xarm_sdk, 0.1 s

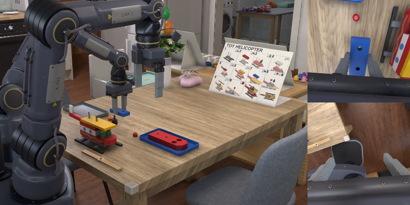R 385 -203 357, 0 0 -100, 0 -100 0, 110. L 530 311 102, -1 0 -100, -96 -26 1, 37. Base. Camera -161 -1186 693, 47 82 -32, 87 -50 0
right.set_servo_cartesian([385.3, -202.7, 357.5, 179.9, 0.1, 0.0])
right.set_gripper_position(850)
left.set_servo_cartesian([529.8, 311.2, 102.0, 179.4, 0.0, -74.7])
left.set_gripper_position(285)
base.move(0.0, 0.0, 0.0)

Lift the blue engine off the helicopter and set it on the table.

right.set_servo_cartesian([385.6, -202.8, 357.3, 179.9, 0.1, 0.0])
left.set_servo_cartesian([571.1, 323.5, 74.8, 179.9, 0.1, -74.7])
left.set_gripper_position(209)
base.move(0.0, -0.1, 0.0)
